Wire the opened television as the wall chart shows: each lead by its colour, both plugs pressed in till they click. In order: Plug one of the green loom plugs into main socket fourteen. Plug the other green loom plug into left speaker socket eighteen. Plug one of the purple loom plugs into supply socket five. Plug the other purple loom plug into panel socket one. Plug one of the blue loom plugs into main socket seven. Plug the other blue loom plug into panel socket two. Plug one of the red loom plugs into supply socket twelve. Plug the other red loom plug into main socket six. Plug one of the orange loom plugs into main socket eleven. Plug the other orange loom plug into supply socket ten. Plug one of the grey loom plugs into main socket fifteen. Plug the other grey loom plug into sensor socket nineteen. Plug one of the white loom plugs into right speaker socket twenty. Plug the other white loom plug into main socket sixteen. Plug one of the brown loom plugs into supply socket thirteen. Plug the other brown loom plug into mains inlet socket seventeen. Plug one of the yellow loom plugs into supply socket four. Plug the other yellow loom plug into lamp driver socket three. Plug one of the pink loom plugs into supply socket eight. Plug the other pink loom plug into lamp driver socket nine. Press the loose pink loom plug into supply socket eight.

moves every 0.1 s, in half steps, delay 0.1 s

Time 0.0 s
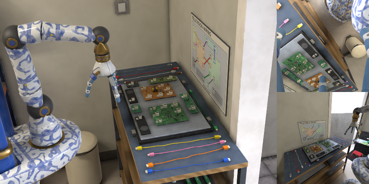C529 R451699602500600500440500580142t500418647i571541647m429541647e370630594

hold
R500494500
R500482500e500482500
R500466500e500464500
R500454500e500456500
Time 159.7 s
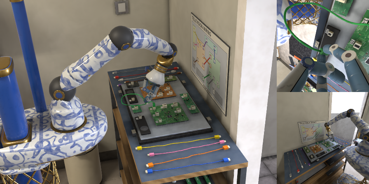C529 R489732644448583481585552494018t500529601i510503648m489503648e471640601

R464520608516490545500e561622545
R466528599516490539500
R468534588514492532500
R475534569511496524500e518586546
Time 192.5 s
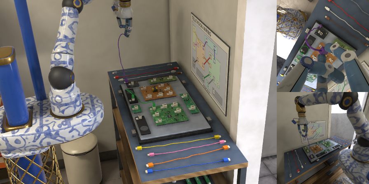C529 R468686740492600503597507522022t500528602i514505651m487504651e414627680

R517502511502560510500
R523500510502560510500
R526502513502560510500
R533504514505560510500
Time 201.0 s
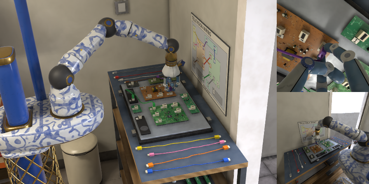C529 R523751695498600504522505403021t500528602i513504651m487503651e448661691

R500504503481500497500
R500504500496500499500
R500504497507500501500
R501502496509500502500
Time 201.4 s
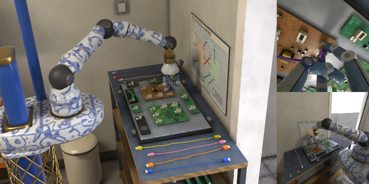C529 R523751695499600500522500403021t500528602i513504651m487503651e447662692

hold
hold
hold
Rt500496511
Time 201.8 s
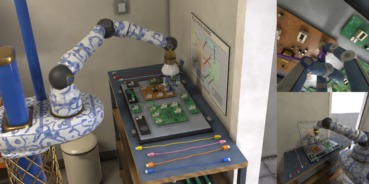C529 R523751695498600502522502403021t500528602i513504651m487503651e448661691

Rt500489521
Rt500489519
Rt500492512
Rt500496506
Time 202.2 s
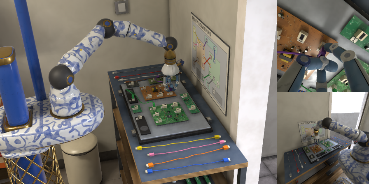C529 R523751695498600502522502403014t500518622i514503651m487503651e448661691

Rt500498504
Rt500498504i490501497
hold
R500504497
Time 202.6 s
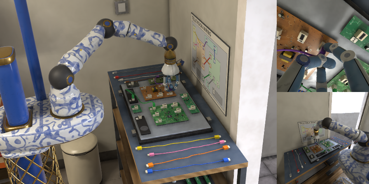C529 R523751695498600502522502403013t500517625i513503651m487502651e448661691

hold
hold
hold
R500506497501502499500
hold
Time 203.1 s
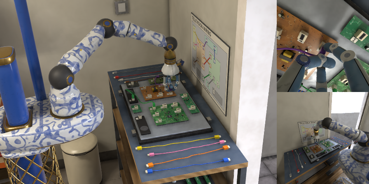C529 R523751695499600502522502403013t500517626i514503651m487502651e448661691

R500508497501506501500
R501512499500508503500
R501512499500506503500
R501514499500500503500
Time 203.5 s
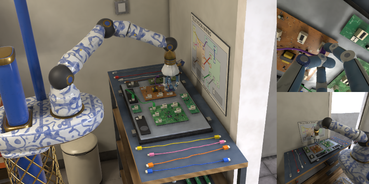C529 R523751695499600503519503402013t500517626i513503650m487502651e448661691

R501514499500494503500
R501514499499488504500
R500514500499492501500
R499516499
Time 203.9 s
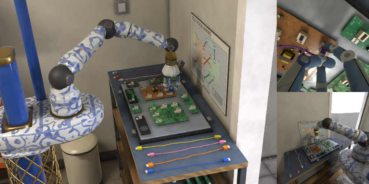C529 R523752695496600503523504403013t500517626i513503650m487502651e449662690

R497516497501506493500
R497516497501512490500
R497514500501508493500
R500512500500500500500
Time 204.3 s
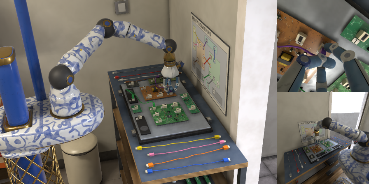C529 R523753695501600504519503402013t500517625i513503651m487503651e447661692

R501514501499494507500
R503516500498492509500
R501516499
R499516499500502500500t500500499
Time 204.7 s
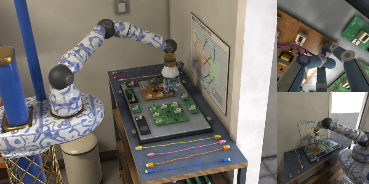C529 R523754695499600503522504403014t500517625i513503650m487503651e449662691

Rt500499499
Rt500498498
R500510500500500500500t500493502
R500506500t500489505
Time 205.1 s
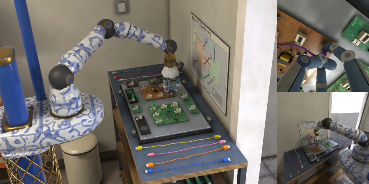C529 R523754695499600504521504402014t500518621i514503651m487503651e448662691

Rt500496500
hold
hold
hold
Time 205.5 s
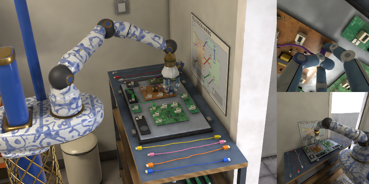C529 R523754695499600504521504402012t500514620i514503651m487502651e448661691

Rt500503500i499502500m501501500
Rt500512485i509505500m491505500
Rt500513483i508506500m493506500
Ri507506499m493506499
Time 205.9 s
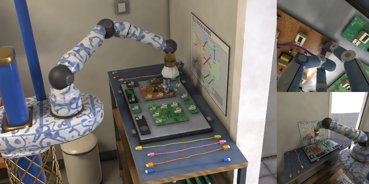C529 R523754695499600504521504402017t500518617i515504651m485503651e448661691

Rt500504492i507506499m493507499
Ri504505498m494506499
Rt500500499i502503498m497504498
Ri500502497m500502497
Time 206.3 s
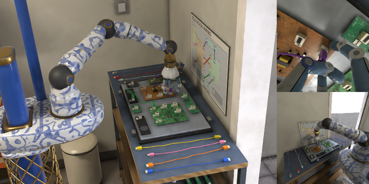C529 R523755695499600504521504402037t500528601i523511649m477511650e448662691

Rt500500501i499501498
hold
hold
R500494494
R501486487
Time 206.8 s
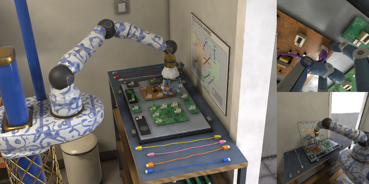C529 R523755695499600504521504402038t500528602i523513647m477513647e448662691

R503472479
R507458474500496500500
R505446480501484499500e494472489
R501444493504472498500
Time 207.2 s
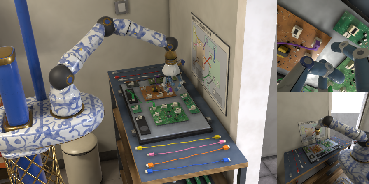C529 R524747690500600504524504403038t500528602i523513647m477513647e448658689

R495450514504458498500
R493458531506444497500
R491468543507434495500
R489478550508428494500
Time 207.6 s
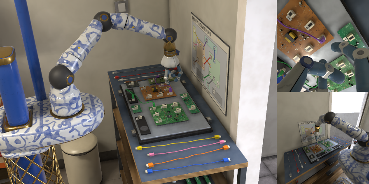C529 R523737695500600508557507418038t500528602i523513647m477513647e446651686

R488488557510428493500e493490499
R487498559508428491500
R487504561508426491500
R486506563509426490500
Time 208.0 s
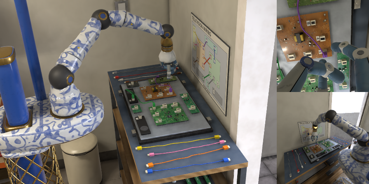C529 R520735709500599515595505469038t500528602i523513647m477513647e444648685

R486506563509426487500
R486506563509426484500
R486506563509426484500e499504504
R486506563509428484500e500508506
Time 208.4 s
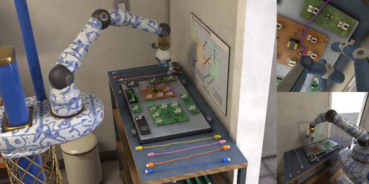C529 R517736722501598521598495519038t500528602i523513647m477513647e444647685

R487506561508430483500e502508504
R487506561509428481500e504508504
R487506561509428481500
R487508561508432480500
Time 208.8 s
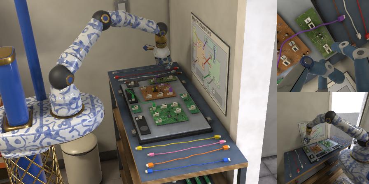C529 R514738738500596528567479571038t500528602i523513647m477513647e445650687

R486516563508436480500
R486524563508440480500
R487534559506450481500
R488542557506456484500
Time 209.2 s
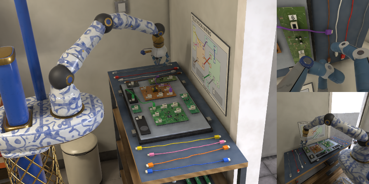C529 R511743752501594533525468591038t500528602i523513647m477513647e446656689

R488542551505464488500
R491540543504472490500
R494528530502482491500
R497516519503488494500
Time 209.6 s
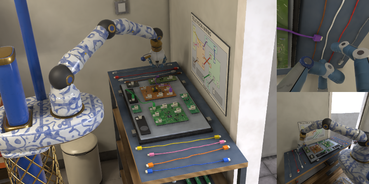C529 R509751761500594535503465594038t500528602i523513647m477513647e448662692

R498508509
hold
hold
hold
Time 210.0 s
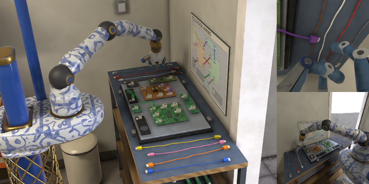C529 R508753763501593536499464593038t500528602i523513647m477513647e448665693

R503506494
R502516489497500497500
R501530482496502496500
R500538479496502496500e492506509
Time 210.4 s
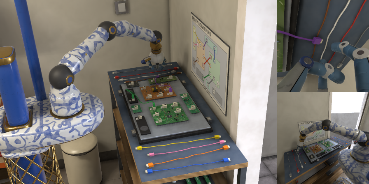C529 R509755761502594535499465594038t500528602i523513647m477513647e448665693

R502536483497502497500
R501530490
R500520494499500499500
R499510499
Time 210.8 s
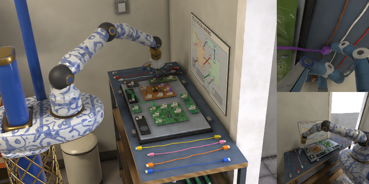C529 R509763758504594533500467594038t500528602i523513647m477513647e448667694

hold
R500500500
hold
hold
Ri491495500m509495500
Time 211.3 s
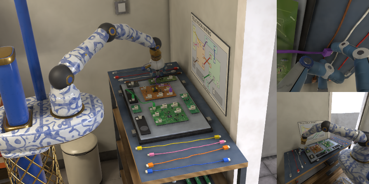C529 R509764758504594532499468595038t500528602i523513647m477513647e448667694

Ri492495501m508496501
Ri492495501m508496501
Ri491495500m509495500
Ri491495499m509495499
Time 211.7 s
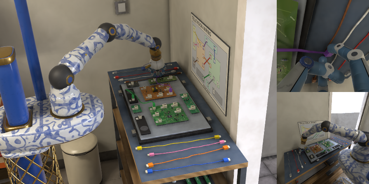C529 R509764758504594532499467595025t500528602i514508648m486508648e448667694

hold
Ri495497498m506497498
Ri497498499m505497498
Ri498499499m504498498
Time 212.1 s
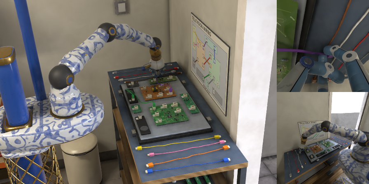C529 R509764758504594532499467595016t500528602i509505647m491505647e448667694

Rm505499498
Rm504500498
Rt500500499m503500499
Rt500500498m504500498
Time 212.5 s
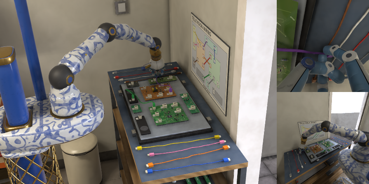C529 R509764758504594532499468595015t500528602i509504647m492504647e448667694

Ri508505499m492505499
hold
Rt500500501i508505499m492505499
Ri510506500m491506500
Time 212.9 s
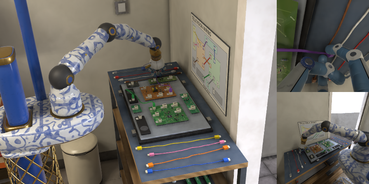C529 R509764758504594532499468595024t500528600i514508646m487507646e448667694

Rt500500502i508505501m491506501
Rm493504501
hold
hold
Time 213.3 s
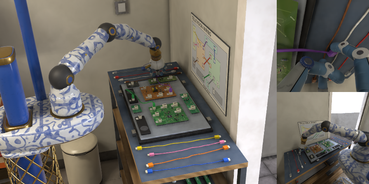C529 R509764758504594532499467595037t500528602i522512647m478513646e448667694

hold
hold
R500496503501504501500
R497494506503510503500
R496492510504518504500
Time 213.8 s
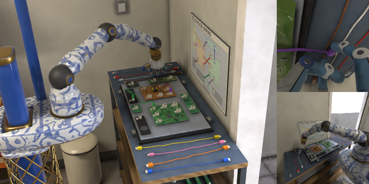C529 R509763758505594533503467594038t500528602i523513647m477513646e448667694

R496492513506522505500
R499500510506516505500
R500508506503510503500
R500512503501506501500
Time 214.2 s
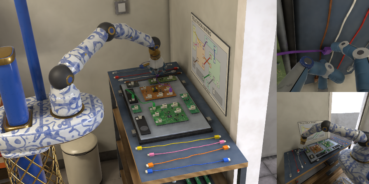C529 R508763761506593536516464592038t500528602i523513647m477513646e447667695

R499510501
hold
hold
R499500499
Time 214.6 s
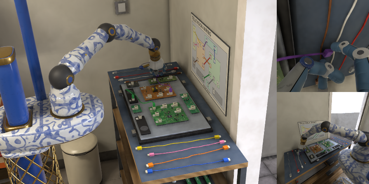C529 R508764761506593536517464592038t500528602i523513647m477513646e447668695

hold
Ri491495500m509495500
Ri492496501m508495501
Ri492496501m508495501
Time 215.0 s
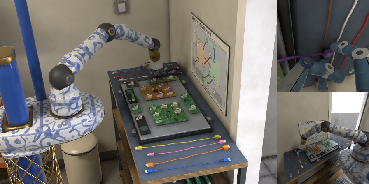C529 R508765761506593536517464592031t500528602i518510647m482510647e447668695

Ri491495500m509495500
Ri491495499m509495499
R500500500i491495498m509495498
Ri488494496m512494496
